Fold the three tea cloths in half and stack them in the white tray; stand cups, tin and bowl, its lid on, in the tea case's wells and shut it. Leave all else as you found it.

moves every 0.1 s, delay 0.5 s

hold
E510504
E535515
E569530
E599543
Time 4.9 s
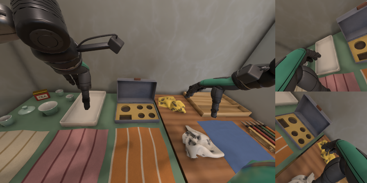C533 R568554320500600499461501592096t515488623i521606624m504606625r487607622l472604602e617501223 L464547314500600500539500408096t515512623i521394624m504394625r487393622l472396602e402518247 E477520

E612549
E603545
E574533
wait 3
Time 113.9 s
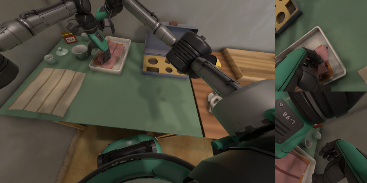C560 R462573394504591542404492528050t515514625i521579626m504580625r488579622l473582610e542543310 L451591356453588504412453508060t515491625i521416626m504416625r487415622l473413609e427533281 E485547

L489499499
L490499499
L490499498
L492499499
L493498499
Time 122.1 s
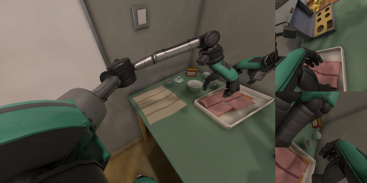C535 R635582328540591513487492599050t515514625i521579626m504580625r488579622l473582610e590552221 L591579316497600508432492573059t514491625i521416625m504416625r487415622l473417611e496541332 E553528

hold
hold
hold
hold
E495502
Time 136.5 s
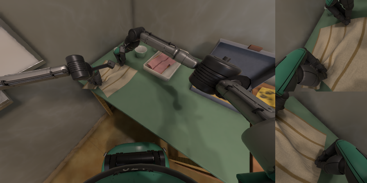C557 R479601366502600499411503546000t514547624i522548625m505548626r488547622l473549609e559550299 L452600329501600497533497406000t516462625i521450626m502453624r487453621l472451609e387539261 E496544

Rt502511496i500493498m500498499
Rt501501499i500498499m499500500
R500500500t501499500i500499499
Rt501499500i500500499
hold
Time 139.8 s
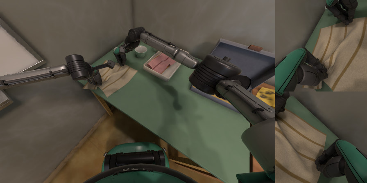C557 R479601366502600499411503546000t513542624i522549625m504550625r488551622l473553609e559550299 L452600329500600498533498406000t518462625i522450626m506452625r487453621l472451609e387539261 E496544

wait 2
R500497500t500502499i501504501m500500499r500501500l499501500 L501501500
R500494499500499499500t500491501i501514503m500510502r499510501l498510502 L501500500501500499500
R499491499500498499500t500472502i503530504m499528502r499522502l497524503 L501498500502500499500
R499491498499498498500t500462500i501539501m500531501r500532500l499530501 L501497500502500498500
R499492498499498498500t500469499i501533499m500529499l501524498 L501496500502500498500
R499494497499497498500t501483498i498518496m501515498l502513497 L501495500502500498500
R499496496499497498500m500508499r500509499l502509497 L501495501502500499500
R499497495499497498500t501499500 L500494501502500499500
R498498495499497498500i499500500 L500494501503500499500t505465479
R498499493499497498500 L500495500503500498500
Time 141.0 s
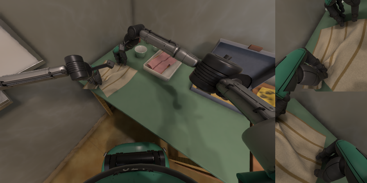C558 R478598366504600498410505544050t513513625i524579629m503578627r487577623l470579612e558548300 L452599329502600500533499406000t518461625i522449626m506452626r487453621l472451609e386539260 E496544

R498499493499497498500t501501500 L501496500
R498499493499497498500 L500496500502500499500
R498499494499497498500i499499500 L500496500502500499500
R498500494499498498500 L500497500
hold
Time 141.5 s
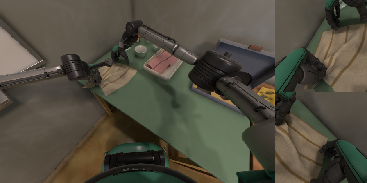C558 R478596363508600497408508539072t514503624i522590626m504589625r487589622l473588610e557547300 L452596330504600504533502406000t516456624i522447627m505459622r487453621l472451609e385538259 E496544

hold
hold
R500502500
R500504500
R500507500
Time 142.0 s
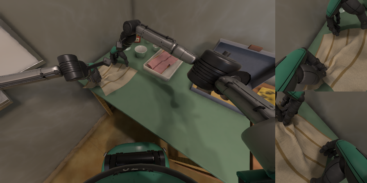C557 R477596360511599496407512535071t515504624i521589626m504589625r487589622l473588610e556546300 L453595330506600506533504406000t516456624i522447627m505459622r487453621l472451609e385538258 E496544

R500508500
R500508500
R500507500
hold
hold
R502500499t500501500
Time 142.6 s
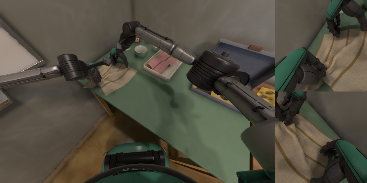C557 R477598360511599496407512535071t515504624i521589626m504589625r487589622l473588610e556547300 L453595330506600506533504406000t516456624i522447627m505459622r487453621l472451609e385538258 E496544

R504500498
R506500498m501500500
R507500497
R507500497
R507500497e509498501
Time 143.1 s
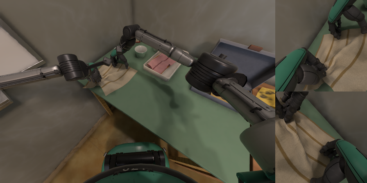C557 R477600360511599496407512535071t515504624i521589626m504589625r487589622l473588610e556548300 L453595330506600506533504406000t516456624i522447627m505459622r487453621l472451609e385538258 E496544

R506500498m500498500
R506500498
R505500499
R504500499m500498500
hold
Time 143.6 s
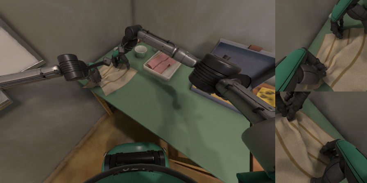C557 R480600359511599496407512535071t515504624i521589626m504591625r487589622l473588610e560549299 L453595330506600506533504406000t516456624i522447627m505459622r487453621l472451609e385538258 E496544

Rm499497500
hold
hold
R500497500t500507501i500497500m500495500r500495500l499498500
R499493500501500501500i500491499m500495500l499498500
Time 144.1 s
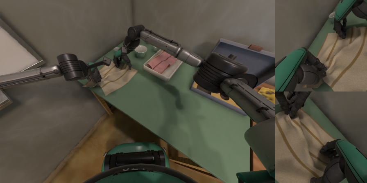C558 R482600359511599496407512535070t515504624i521589626m504590625r487589622l473588610e562549299 L453594330506600506533504406000t516456624i522447627m505459622r487453621l472451609e385538258 E496544

R497491501t500506500m500495500l499499499
R496493502501500502500t500503500i501497500m500495500r500495500l500502499
R493496504501500503500t500498500i501500500m501500500r500495500l500502498
R492498506501500504500t500508500i500495500m500497500r500497500l499500498
R492500505501500504500t500501500i500498500m500499500l499506498
R495501504501500503500t500507500i500497500m500497500l499501498
R498504501t500498500i500502500m500499500
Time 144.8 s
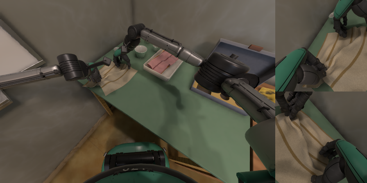C558 R481598359510599496407511535056t515511625i521581625m504583625r487585622l473583611e562548300 L453594330506600506533504406000t516456624i522447627m505459622r487453621l472451609e385538258 E496544

R499506501501500501500t500499500
R500506500l500499500
R500504500
hold
hold
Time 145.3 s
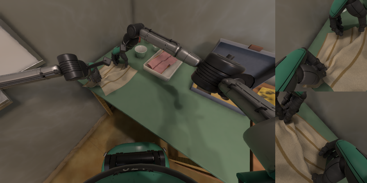C558 R478598361505600498407505535049t515515625i521579625m504580625r487581622l473585609e560549299 L453594330506600506533504406000t516456624i522447627m505459622r487453621l472451609e385538258 E496544

hold
R500502499
R500504499500500501500
R500504500
hold
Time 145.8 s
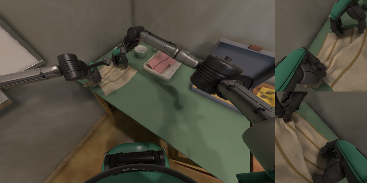C558 R478600361504600499407504535051t515514625i521580625m504580625r487581622l472583609e560550299 L453594330506600506533504406000t516456624i522447627m505459622r487453621l472451609e385538258 E496544

R500500500
Rm500501500
hold
hold
Rt500505500i500495500m500495500r500495500l500495500
hold
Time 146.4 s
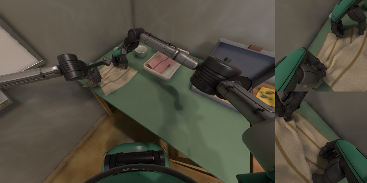C558 R478601361503600499406504535051t515514625i521580625m504580625r487581622l472583609e560551299 L453594330506600506533504406000t516456624i522447627m505459622r487453621l472451609e385538258 E496544

R501500500i500495500r500495500l500495500
Rt500505500i500495500m500495500r500495500l500495500
Ri500495500m500495500r500494500l500495500
Rt500505500i500495500m500495500r500494500l500495500
Rt500505500i500495500m500495500r500494500l500495500
Rt500505500i500495500m500495500r500494500l500495500
Rt500505500i500495500m500495500r500494500l500495500
Rt500506500i500495500m500495500r500494500l500495500
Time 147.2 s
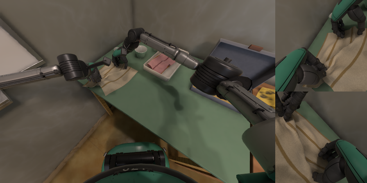C558 R478601361503600499406504535039t515519625i521574625m504574625r487574622l472576609e561551299 L453594330506600506533504406000t516456624i522447627m505459622r487453621l472451609e385538258 E496544

Rt500506500i500495500m500495500r500494500l500495500
Rt500506500i500495500m500494500r500494500l500495500
Rt500506500i500495500m500494500r500494500l500495500
Rt500506500i500495500m500494500r500494500l500495500
Rt500506500i500495500m500494500r500494500l500495500
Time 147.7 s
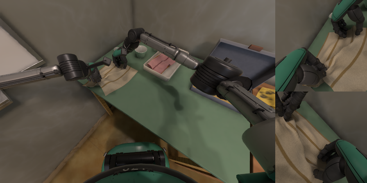C558 R478601361503600499406504535026t515526625i521566625m504567625r487565622l472568609e561551299 L453594330506600506533504406000t516456624i522447627m505459622r487453621l472451609e385538258 E496544

Rt500507500i500495500m500494500r500494500l501495500
Rt500507499i500494500m500493499r500494499l501495500
Rt500508499i500494500m500494499r500494499l500495500
Rt499509499i500494499m500493499l500495500
Rt499506499i500493498l500495500
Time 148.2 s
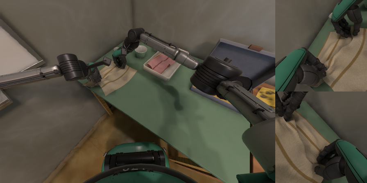C558 R478601361503600499406504535010t515534625i521559626m504560626r487555622l472560609e561551299 L453594330506600506533504406000t516456624i522447627m505459622r487453621l472451609e385538258 E496544

Rt499503498m500493499l500495500
Rt500513496i499493498m501496498
Rt502529488i498486494m501492495
Rt504542479i497480490m501489493
Rt505544476i498477489m501488493
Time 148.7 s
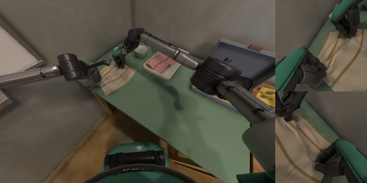C558 R478601361503600499406504535000t516538626i521553626m504553626r487547621l472553609e561551299 L453594330506600506533504406000t516456624i522447627m505459622r487453621l472451609e385538258 E496544

hold
hold
hold
Ri498476488
R501502499
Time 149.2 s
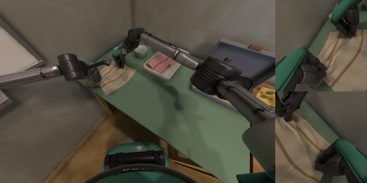C558 R478601361503600499406503535000t516540625i522552626m503550625r487547621l472549609e561551299 L453594330506600506533504406000t516456624i522447627m505459622r487453621l472451609e385538258 E496544

R501502499500500501500
hold
hold
hold
hold
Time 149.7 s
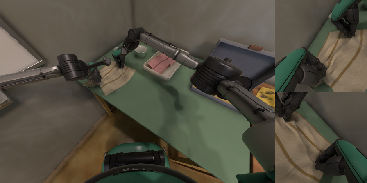C558 R478601361503600499407503535000t516541625i521552626m504551625r487547621l472549609e561551299 L453594330506600506533504406000t516456624i522447627m505459622r487453621l472451609e385538258 E496544

R501501499
hold
hold
R500501499
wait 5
R500497499 L500496499
R501492499 L500492499
R501487499 L501488500
R501485500 L501487500500499500500
R500484500 L502486500
R500483500 L502485500
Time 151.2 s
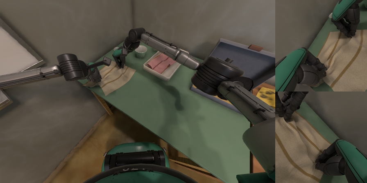C558 R478601361502600499406502535000t516541625i521552626m504551625r487547621l472549609e561551299 L453594330506600506533504406000t516456624i522447627m505459622r487453621l472451609e385538258 E496544

R501481500 L502484500500499500500
R502480500 L503484500500498499500
R502480500501500500500 L503483500501498499500
R502480500e504488502 L504482500501498499500
R504479500501500499500 L505482500501498499500
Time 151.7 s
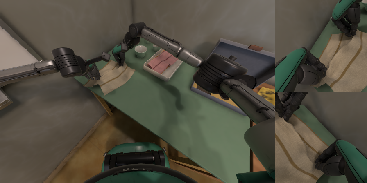C558 R478595361502600499406503535000t515541625i521552626m504550625r487547621l472549609e562548299 L453589330506600506534504406000t516456624i522447627m505459622r487453621l472451609e385536258 E496544

R506478500501501499500 L507482500501497499500
R506479500501501499500 L508482501501497499500
R507479501 L508482501501497499500e505492509
R507480501501501499500 L507483501
R508480501 L507484500501498499500
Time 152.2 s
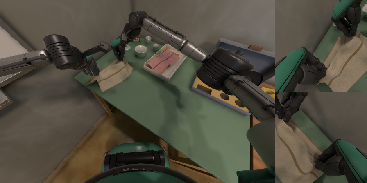C557 R479585361502600500406502535000t515541625i521552626m504550625r487547621l472549609e564543300 L454580330507599507537504407000t516456624i522447627m505459622r487453621l472451609e386534260 E496544

R508481500501501499500 L508484500501497499500
R508482500501501499500 L509485500501497499500
R508483500502501499500 L509486500501497499500
R509485501 L509487500
R509486501501501500500 L509488500501498499500
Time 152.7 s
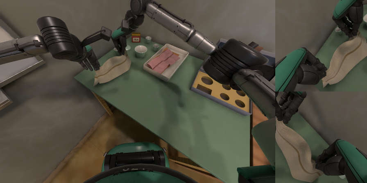C558 R483575362504600501407503537000t515541625i521553626m504550625r487547621l472549609e567539301 L458572330509599509541505409000t516456624i522447627m505459622r487453621l472451609e388531264 E496544

R509487501501502499500 L508489500501498499500
R508489500 L507491500501498499500
R507491500 L506493500
R504495500 L504496500500499500500
L502498500
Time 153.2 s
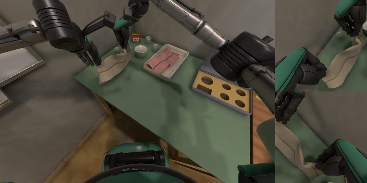C558 R487566362505600504408504538000t515541625i521553626m504550625r487547621l472549609e570536301 L462565331510599511545506411000t516456624i522447627m505459622r487453621l472451609e391529268 E496544

hold
hold
hold
hold
B500500497
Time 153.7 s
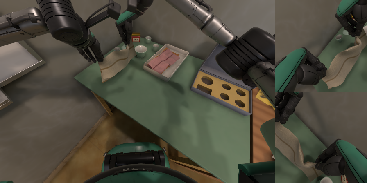C558 R490562363506600504408504540000t515541625i521553626m504550625r487547621l472549609e571534301 L465561331510599512548506412000t516456624i522447627m505459622r487453621l472451609e393528271 E496544

B501499487
B503498471
B504496455
B505495442
B505494432
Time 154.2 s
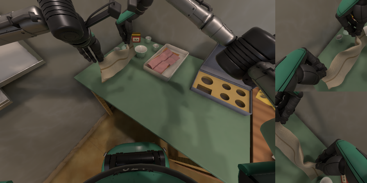C558 R490562363506600504408504540000t515541625i521553626m504550625r487547621l472549609e571534301 L465561331511599512548506412000t516456624i522447627m505459622r487453621l472451609e394528271 E496544

B506494425
B506494423
R500499499 B506495425
B506495431
B505495441
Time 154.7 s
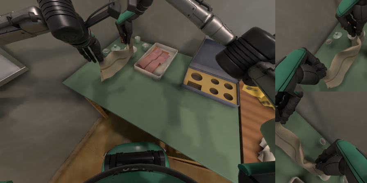C558 R490562363506600504408504540000t516542625i521553626m504550625r487547621l472549609e574534299 L465561331511599512548506412000t516456624i522447627m505459622r487453621l472451609e396528274 E496544

B504496454
B502498470
B501499486
hold
hold
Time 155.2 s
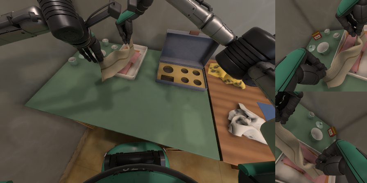C558 R490562363506600504408504540000t516542625i521553626m504550625r487547621l472549609e573534300 L465561331510599512548506412000t516455623i523447627m505459622r487453621l472451609e395528273 E496544

hold
hold
hold
hold
hold
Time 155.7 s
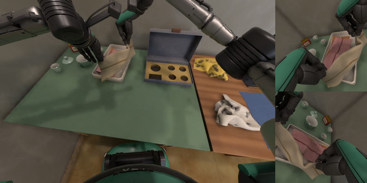C558 R490562363506600504408504540000t516542625i521553626m504550625r487547621l472549609e571534301 L465561331510599512548506412000t516455623i523447627m505459622r487453621l472451609e394528271 E496544

hold
hold
hold
hold
hold
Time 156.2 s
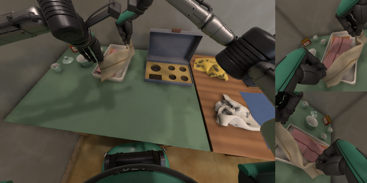C558 R490562363506600504408504540000t516542625i521553626m504550625r487547621l472549609e571534301 L465561331510599512548506412000t516455623i523447627m505459622r487453621l472451609e394528271 E496544

hold
hold
hold
hold
hold
